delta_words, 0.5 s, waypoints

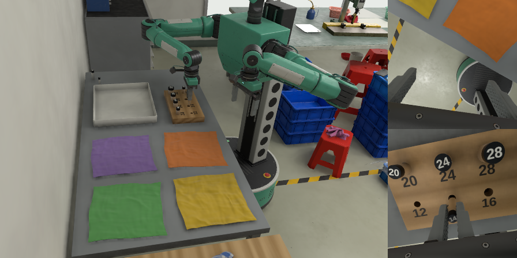R 31 852 1514, -1 100 0, -22 0 98, 13. L 241 681 1166, -1 100 1, -53 -1 85, 110. Base. Camera 938, 4 57 82, 100 -6 0

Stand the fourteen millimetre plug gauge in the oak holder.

R down 4 close 5 L right 0 tipaway 0 B500500500
